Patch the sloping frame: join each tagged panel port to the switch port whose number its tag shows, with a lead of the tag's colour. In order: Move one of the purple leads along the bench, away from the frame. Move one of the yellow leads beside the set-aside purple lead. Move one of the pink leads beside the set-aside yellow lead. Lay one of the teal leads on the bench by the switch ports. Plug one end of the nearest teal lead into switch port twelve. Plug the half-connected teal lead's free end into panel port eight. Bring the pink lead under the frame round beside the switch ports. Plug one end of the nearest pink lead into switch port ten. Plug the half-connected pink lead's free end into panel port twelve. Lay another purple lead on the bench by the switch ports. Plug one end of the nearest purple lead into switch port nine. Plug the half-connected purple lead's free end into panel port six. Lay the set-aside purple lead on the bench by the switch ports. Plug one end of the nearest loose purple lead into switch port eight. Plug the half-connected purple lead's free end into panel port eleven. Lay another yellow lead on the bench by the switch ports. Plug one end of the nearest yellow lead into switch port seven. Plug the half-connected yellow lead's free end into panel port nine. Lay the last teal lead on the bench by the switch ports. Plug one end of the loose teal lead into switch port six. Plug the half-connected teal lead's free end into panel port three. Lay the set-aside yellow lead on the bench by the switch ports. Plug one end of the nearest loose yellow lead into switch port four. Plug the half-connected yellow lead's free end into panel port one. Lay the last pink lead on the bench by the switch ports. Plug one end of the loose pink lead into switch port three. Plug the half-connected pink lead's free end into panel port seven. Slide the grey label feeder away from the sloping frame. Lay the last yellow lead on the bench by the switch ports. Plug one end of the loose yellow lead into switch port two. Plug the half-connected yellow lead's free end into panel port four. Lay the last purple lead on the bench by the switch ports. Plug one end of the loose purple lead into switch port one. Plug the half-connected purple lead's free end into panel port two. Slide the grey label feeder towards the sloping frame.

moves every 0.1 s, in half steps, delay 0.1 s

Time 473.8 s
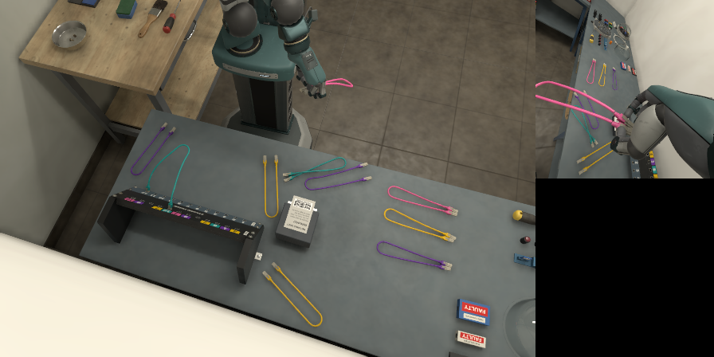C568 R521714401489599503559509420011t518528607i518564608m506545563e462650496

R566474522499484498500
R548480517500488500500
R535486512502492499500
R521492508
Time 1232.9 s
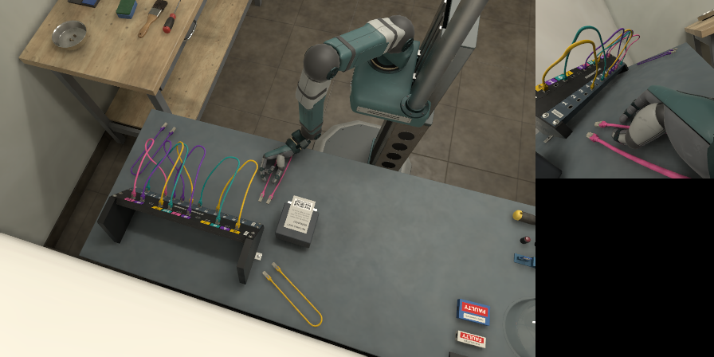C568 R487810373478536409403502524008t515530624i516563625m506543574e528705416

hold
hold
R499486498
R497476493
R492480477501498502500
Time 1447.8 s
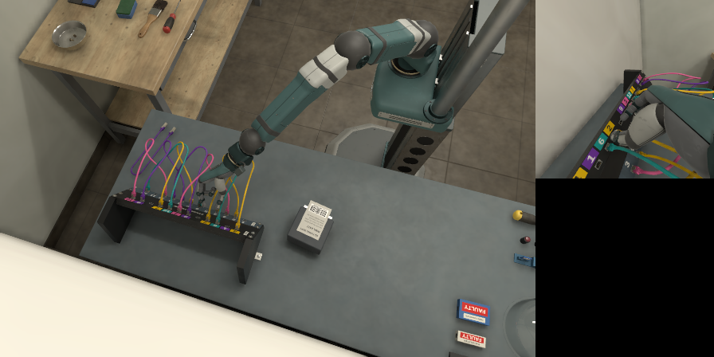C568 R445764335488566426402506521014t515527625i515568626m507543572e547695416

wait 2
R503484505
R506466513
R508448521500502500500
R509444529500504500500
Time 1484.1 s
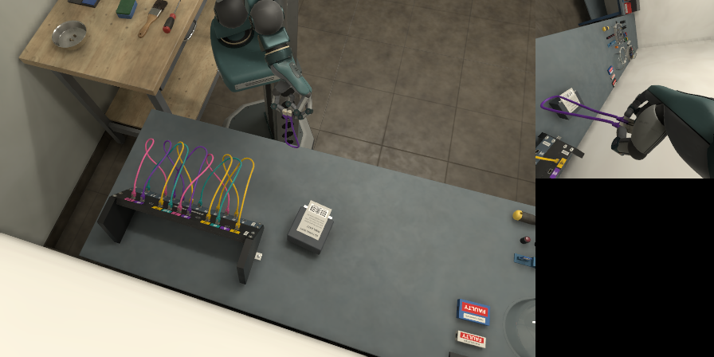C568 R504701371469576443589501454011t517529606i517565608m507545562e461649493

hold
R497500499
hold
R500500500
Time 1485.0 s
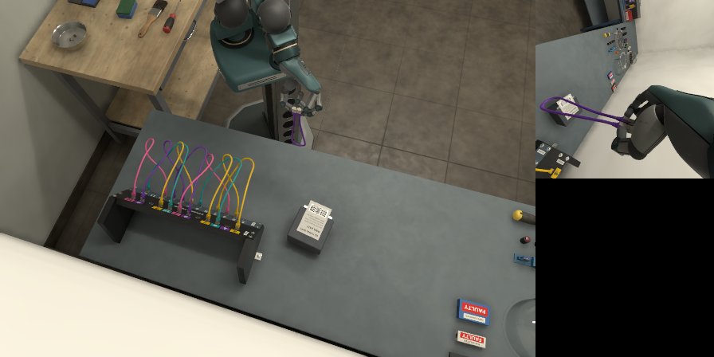C568 R510701372472576441591501458011t517529606i517565608m507545562e462649493

R509552500502500499500
R512568501502498499500
R513586505502498499500
R512600512502498499500
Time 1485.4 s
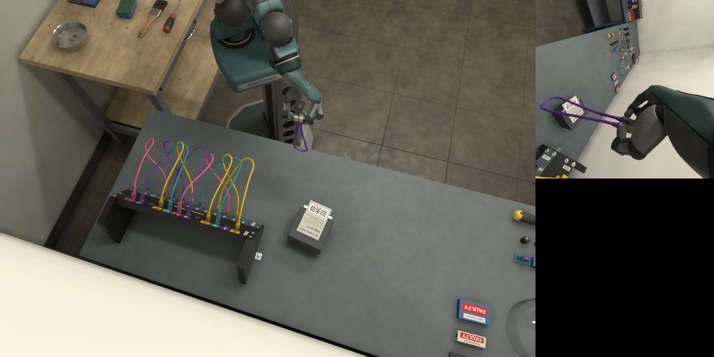C568 R512713372472577442591501459011t517529606i517565608m507545562e463649490

R511610519504498498500
R509612524
R506612532504498498500
R502610537
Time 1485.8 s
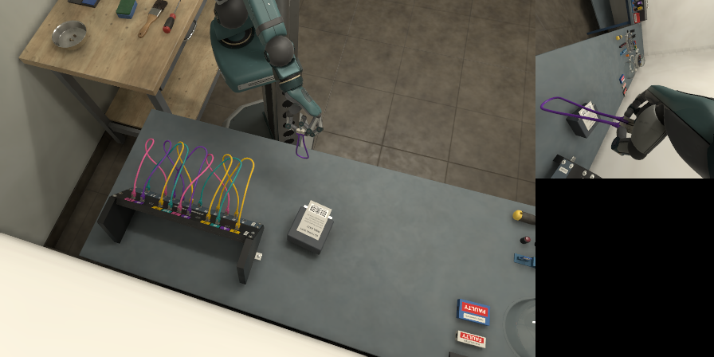C568 R514733375474578443591501459011t517529606i517565608m507545562e465650485

R496608533503498501500
R491608522503500501500
R487602501502504499500
R484594485502506499500
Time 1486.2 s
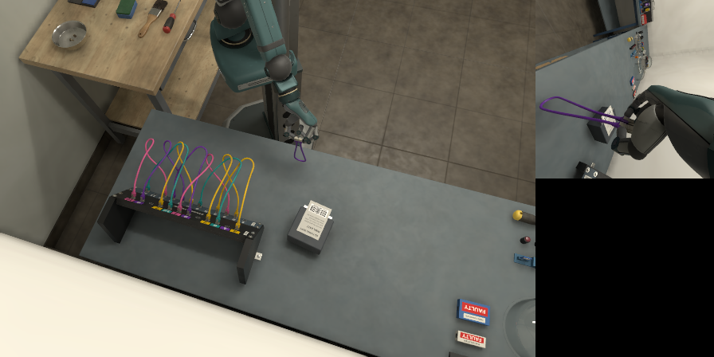C568 R512759382474579444592502460011t517529606i517565608m507545562e470652477

R481586474500506500500
R478582468500506500500
R477574465500508500500
R476566463500508500500
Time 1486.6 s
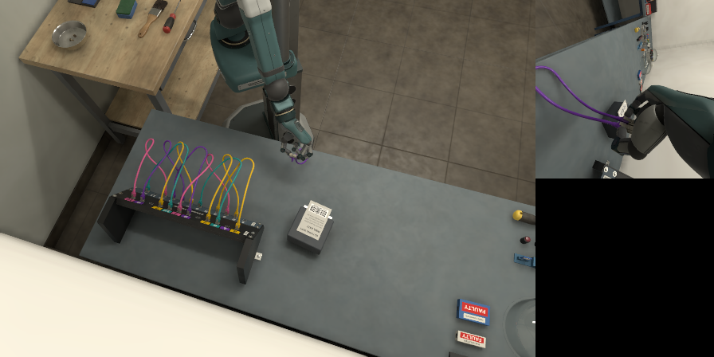C568 R509775377472579446590502456012t517529606i517565608m507545562e475658462

R475560461500508500500
R474554459500508500500
R474552459500508500500
R474552459498508501500
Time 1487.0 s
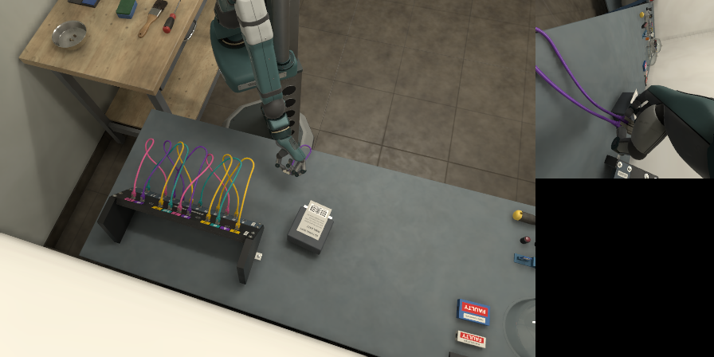C568 R503789367468579448587502450012t517529606i517565608m507545562e478667449

R472552460498508501500
R473550462500508500500
R474550464500508500500
R478548466498506501500
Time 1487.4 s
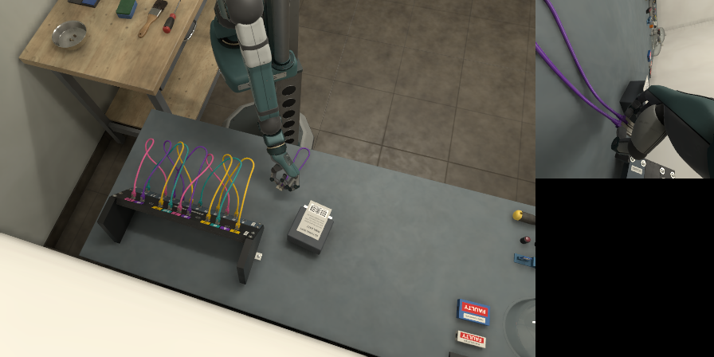C568 R498800359465579450584502445012t517529606i517565607m507545562e478676438

R483542473498504501500t501506497
R487534482500504500500
R491526486
R493520490
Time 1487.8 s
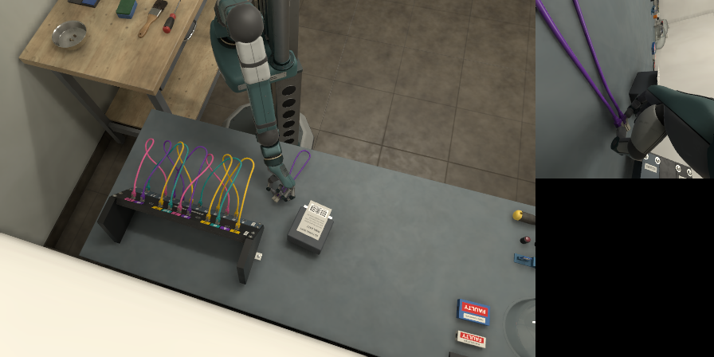C568 R494808354464579451582502443011t517529606i518565607m507545562e478684431

R494518492
R495516494499502498500t501507497i501493497
R496510497
R497506499500500500500
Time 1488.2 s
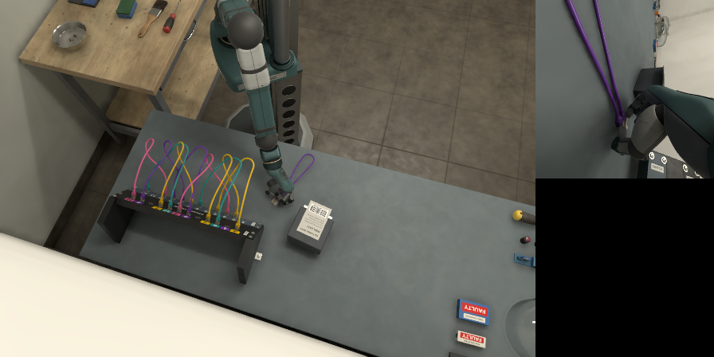C568 R493811352463579451581502442011t517529606i518565607m507545562e478687428

hold
R500506500
hold
hold
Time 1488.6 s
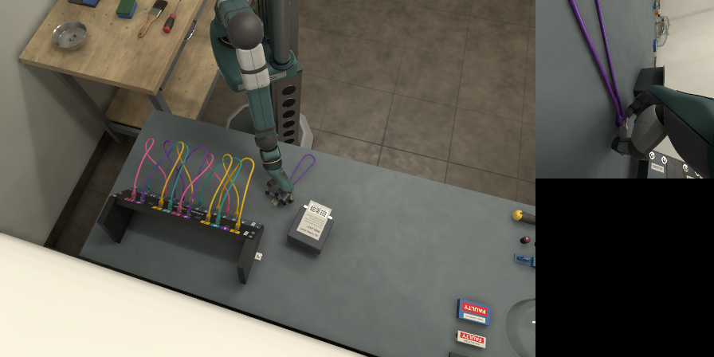C568 R493812352463579451581502442011t517530605i518565607m507545562e478687428

hold
hold
R500500500
Rt502506499
hold
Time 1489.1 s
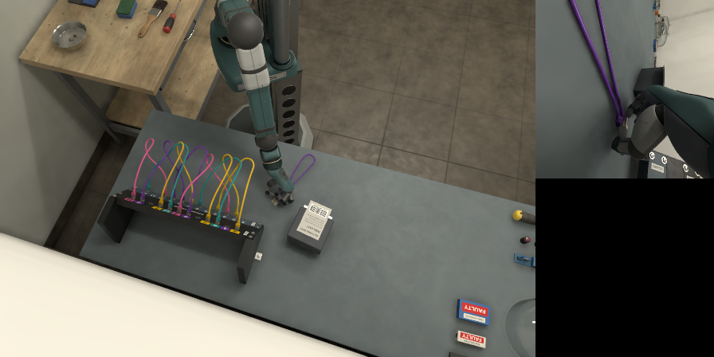C568 R493812352463579451581502442011t517529606i518565607m507545562e478687428

R500502500
R500500500t501507498
hold
hold
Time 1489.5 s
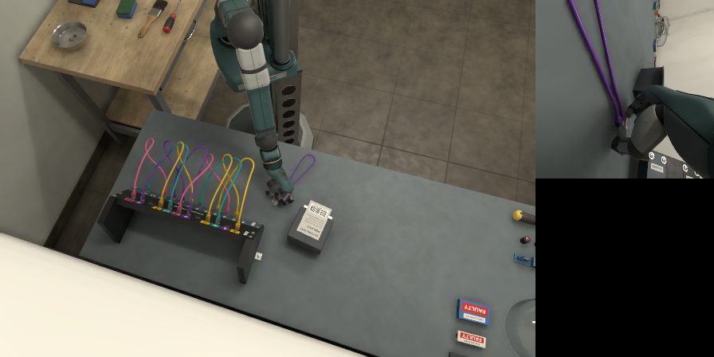C568 R493811352463579451581502442011t517529606i518565607m507545562e478687429

hold
hold
R500500500
hold
Rt501507497
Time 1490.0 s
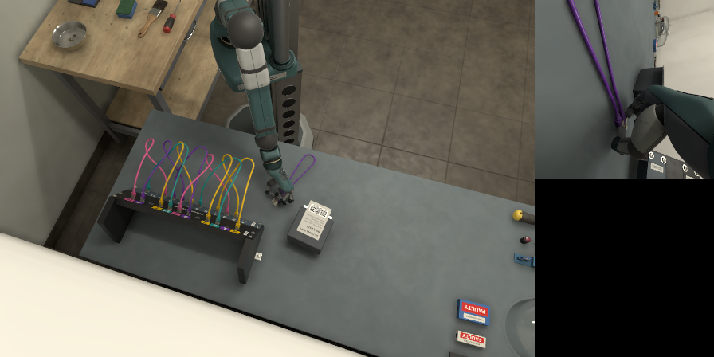C568 R493811352463579451581502442011t517529606i518564607m507545562e478687429

hold
R500502500t501504498i501496498
R500506500t500501500i500499500
R500508500t500498500i500502500
Rt500495502i500504500
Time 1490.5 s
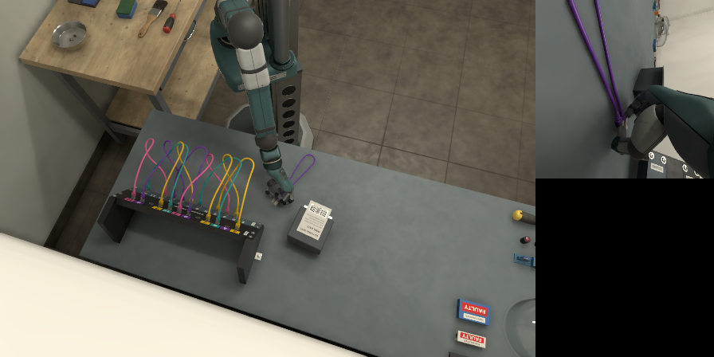C568 R493811352463579451581502442011t517529606i518565607m507545562e478687428

Rt500492502i499507500m500499502
Rt500492501i499507500m500499506
Rt500496499i499504500
Ri500501500m500500506
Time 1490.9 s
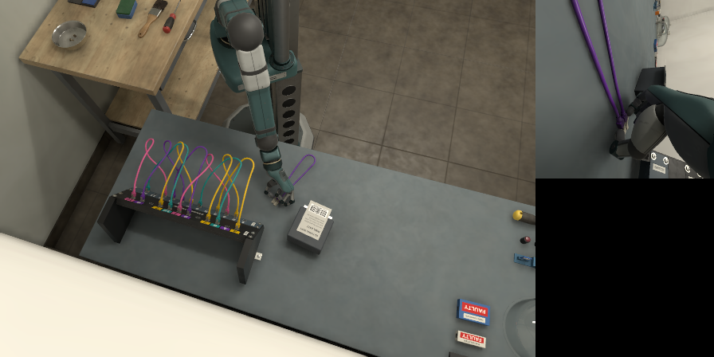C568 R493812352463579451581502442019t517524608i517570607m507545563e478688428

R501494502t500501499m500500506
R503482505
R506464508500498500500m500500504
R508444512
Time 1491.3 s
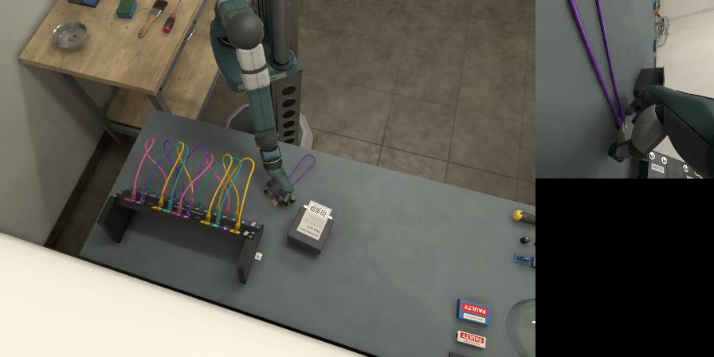C568 R494811353463579451581502442022t517521606i517572607m507544572e478687429

R509428514
R511416515500502496500
R513410514501510484500
R515416513504526465500
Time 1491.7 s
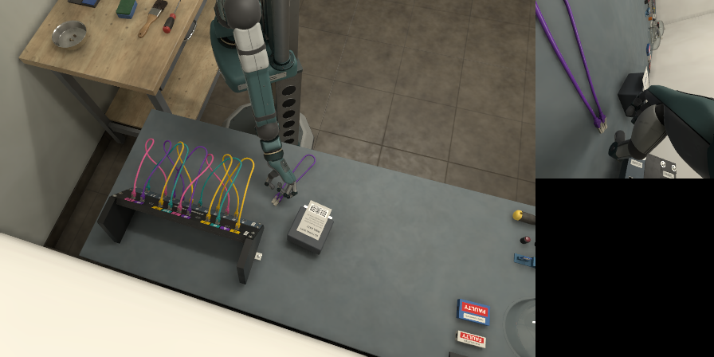C568 R496797355465580451582501443022t517522606i517572607m507544574e477676437

R519426511507540448500
R519434511508548437500
R519438513509552430500
R518440514510552427500
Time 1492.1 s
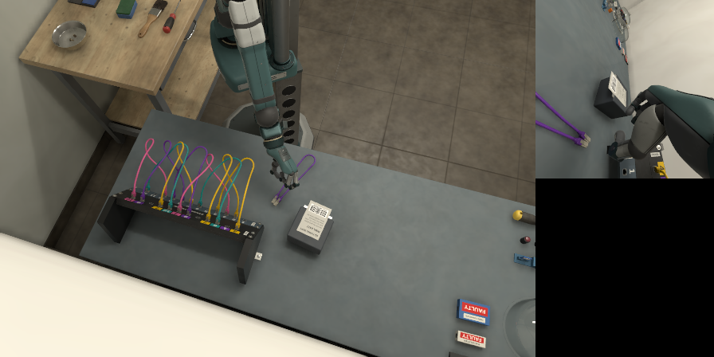C568 R500781358482590461561479424022t517522606i517572607m507544574e474666448

R518440514509550425500
R518442514509548425500
R518444516511546424500
R518444516512544422500
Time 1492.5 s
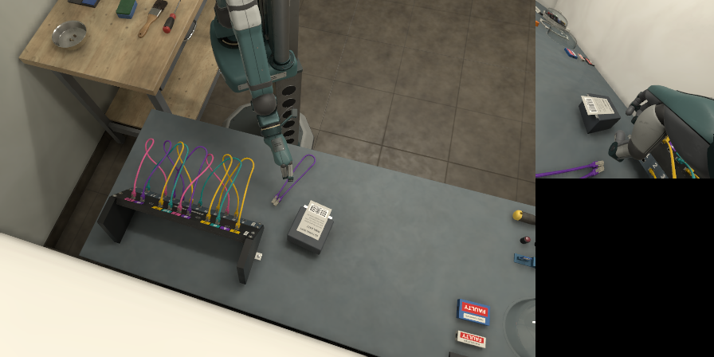C568 R504770361514594468521465409022t517522606i517572607m507544574e472661456

R518446516512542422500
R518448516511538424500
R518454514511532430500
R517462512509526440500
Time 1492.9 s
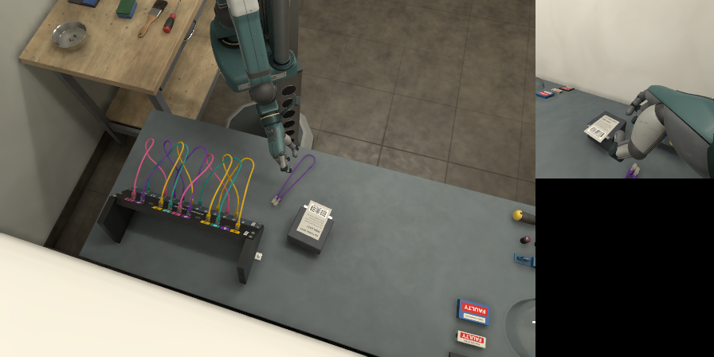C568 R510757365556574464469478407022t517522606i517572607m507544574e470657463

R513470509508520452500
R510478506505514464500
R507486506505508478500
R504494503502504490500
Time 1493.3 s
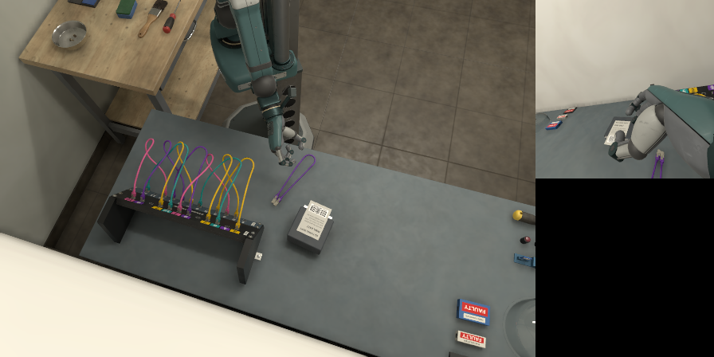C568 R514749366574553458451498413022t517522606i517572607m507544574e470656466

hold
R500500500
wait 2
B500500498
B500500490
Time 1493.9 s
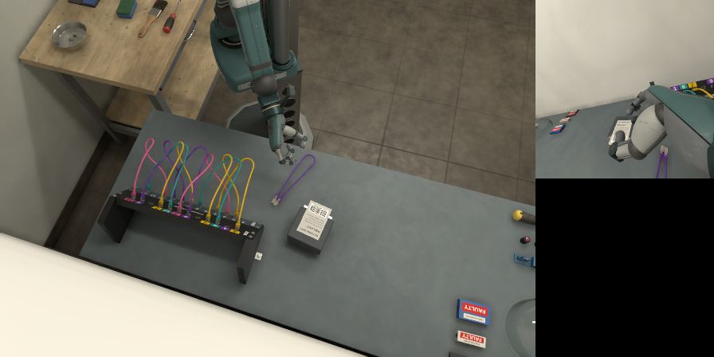C568 R514748367575550457450501414022t517522606i517572607m507544574e470655467

B500500477
R498500501 B500500463
B500500450
R497500499 B500500440
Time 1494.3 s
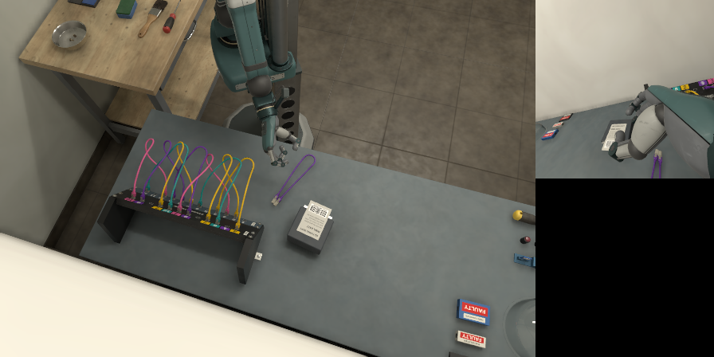C568 R506748365572550453445501417022t517522606i517572607m507544574e468655467

B500500431
B500500425
R498498501 B500500422
B500500422
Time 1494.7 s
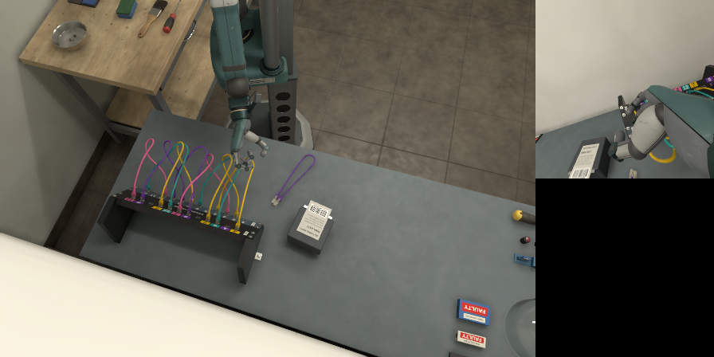C568 R479748361562550440430501429022t517522606i517572607m507544574e461655469

B500500423
B500500428
B500500435
B500500444
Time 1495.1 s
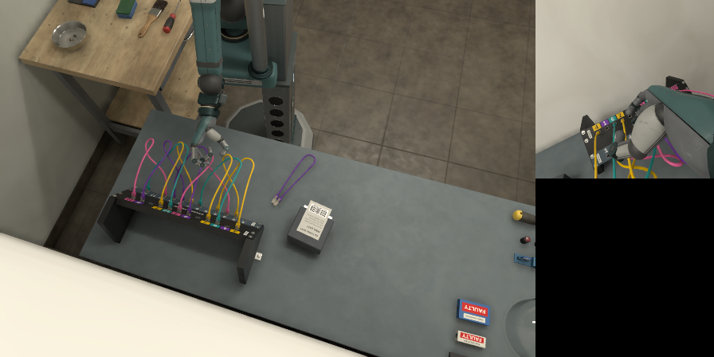C568 R451748363549550429417501444022t517522606i517572607m507544574e454655472

B500500455
R503500501 B500500468
B500500482
R502500499
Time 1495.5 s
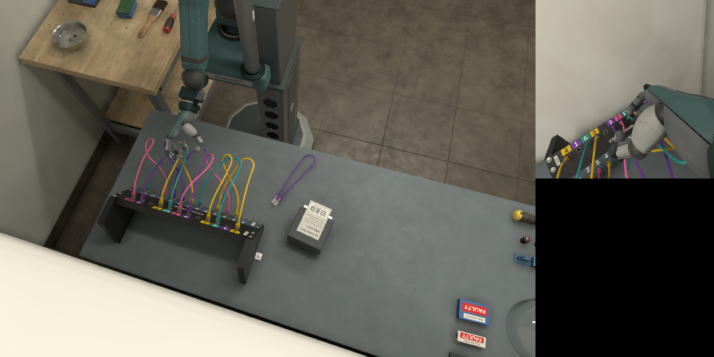C568 R430748368537550422409501458022t517522606i517572607m507544574e451655475

R502500499
hold
hold
hold
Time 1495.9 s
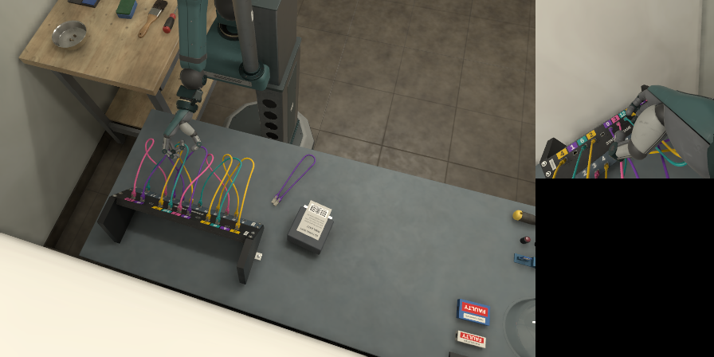C568 R428748368536550421409501459022t517522606i517572607m507544574e450655475

B499500500
B495500500
B490500500
B483500500
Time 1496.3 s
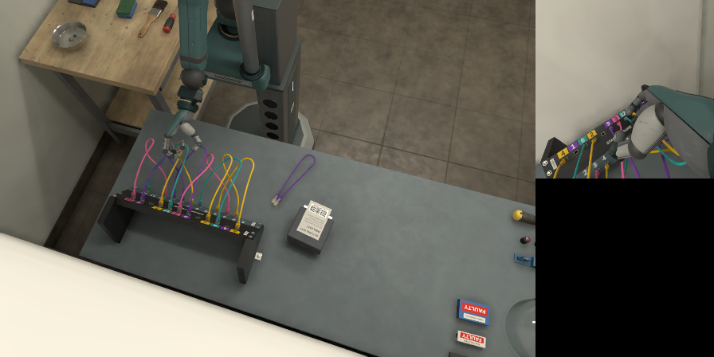C568 R429748368536550421409501459022t517522606i517572607m507544574e451655475

B477500499
B471500499
B466500499
B460500500
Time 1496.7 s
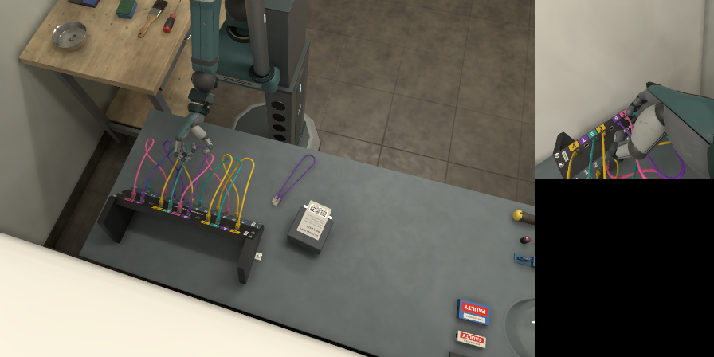C568 R437748366536550421409501459022t517522606i517572607m507544574e459655473

B455500500
B450500500
B445500500
B441500500
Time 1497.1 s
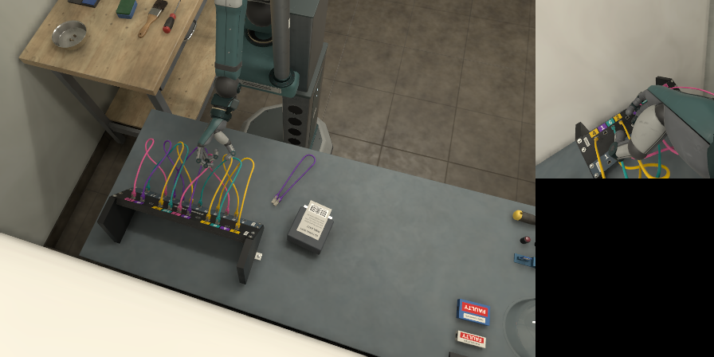C568 R457748359536550421409501459022t517522606i517572607m507544574e477655467

B437500499
B434500499
B431500499
B429500500
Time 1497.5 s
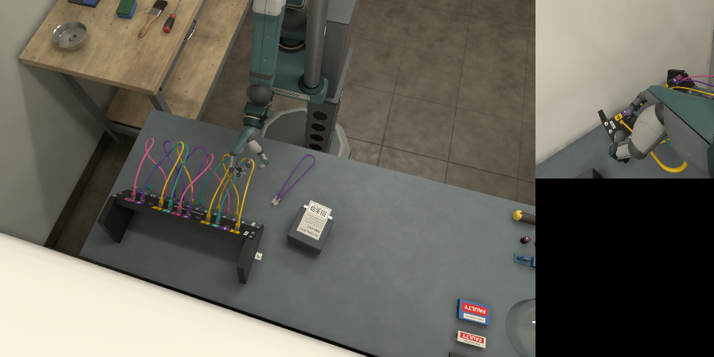C568 R482748351536550421409501459022t517522606i517572607m507544574e501655459

B426500500
B425500500
B424500499
B423500499
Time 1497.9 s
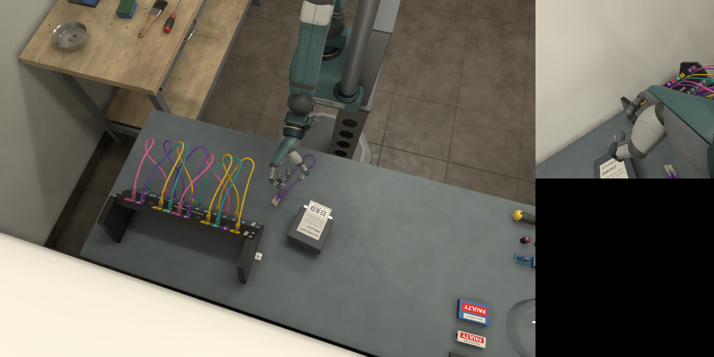C568 R512748342536550421409501459022t517522606i517572607m507544574e530655450

B423500499
B423500500
B424500500
B425500499
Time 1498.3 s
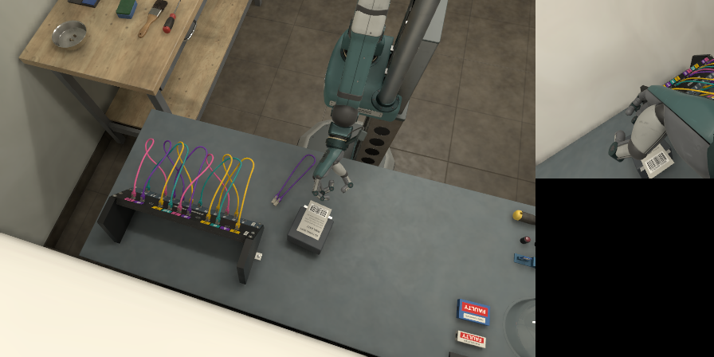C568 R542748332536550421409501459022t517522606i517572607m507544574e561655440

B427500499
B429500499
B432500500
B435500500
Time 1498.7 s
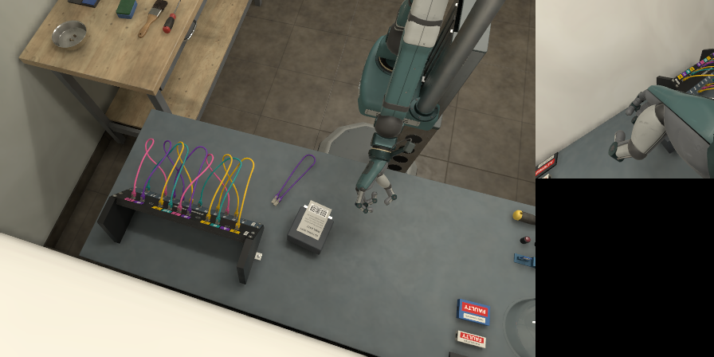C568 R567748324536550421409501459022t517522606i517572607m507544574e590655430

B438500500
B443500499
B447500499
B451500500
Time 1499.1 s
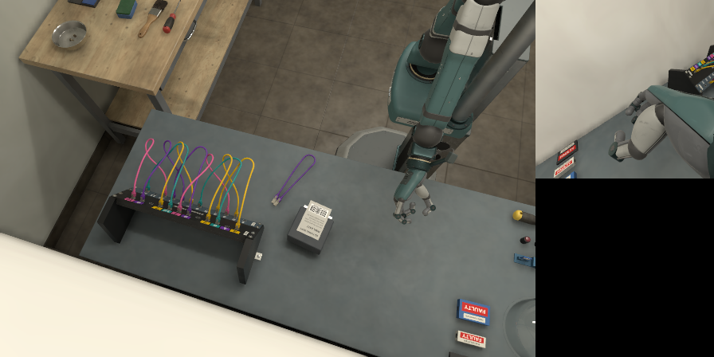C568 R594748315536550421409501460022t517522606i517572607m507544574e614655422

B456500500
B462500500
B467500500
B473500500
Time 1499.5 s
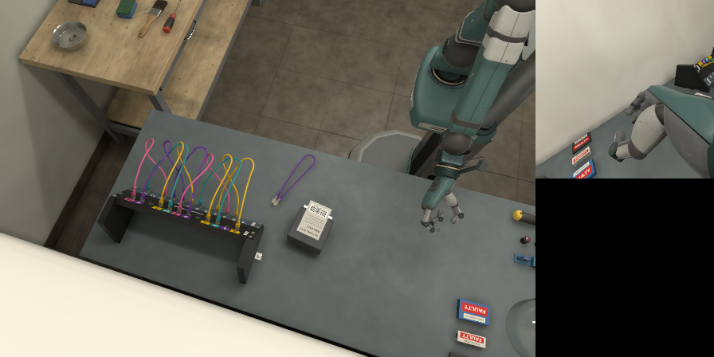C568 R611748309536550421409501460022t517522606i517572607m507544574e632655417

B479500500
B485500500
B491500500
hold
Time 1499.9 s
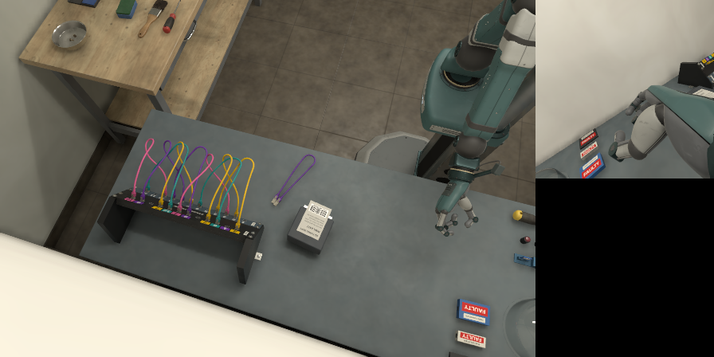C568 R619748307535550421409501460022t517522606i517572607m507544574e641655414

hold
hold
hold
hold
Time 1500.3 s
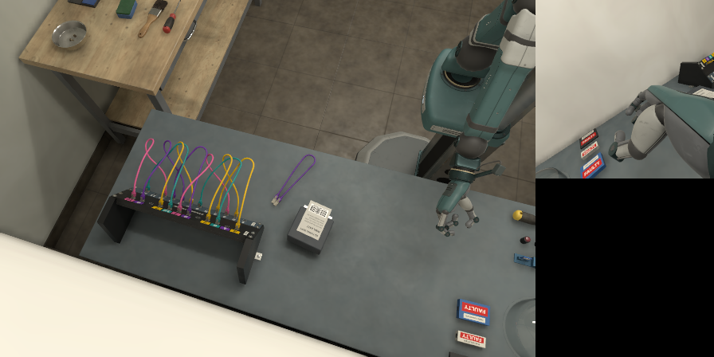C568 R619748307536550421409501460022t517522606i517572607m507544574e642655413

hold
hold
Rt500499502i499502503
Rt501493510i498510512
Rt503481517i498522517
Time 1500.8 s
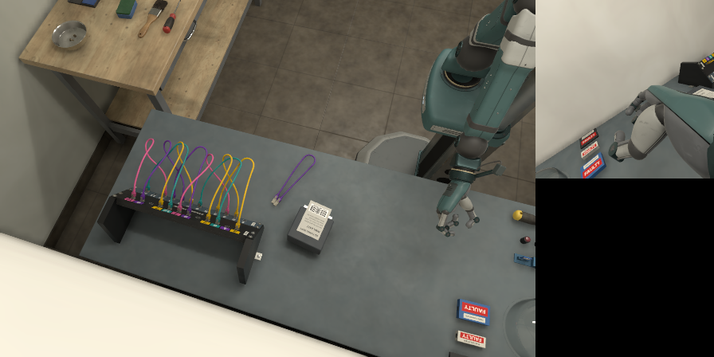C568 R619748307536550421409501460022t517521607i517573608m507544574e642655413

Rt499472515i499529513
Rt499474507i501519505
Rt498483501
Rt498492499i500504500
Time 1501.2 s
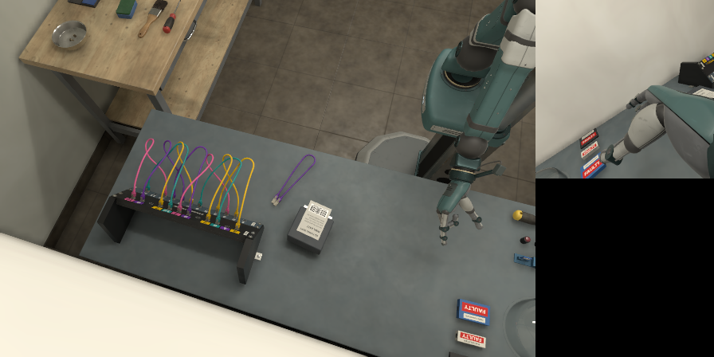C568 R619748307536550421409501460066t517493624i515602624m507544574e642655413

hold
hold
Ri500501500
R494502505500502500500t500516502i500482502
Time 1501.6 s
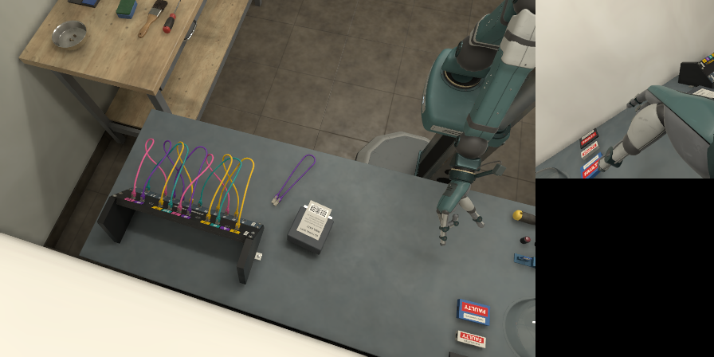C568 R619748307536550421409501460072t515488623i515605624m507544574e642655413

R479508512500506500500t500517502i500482502
R460514523497510499500t500515501
R440520533497514499500t500510500i500491500
R423528543497520499500t500511500i500490500
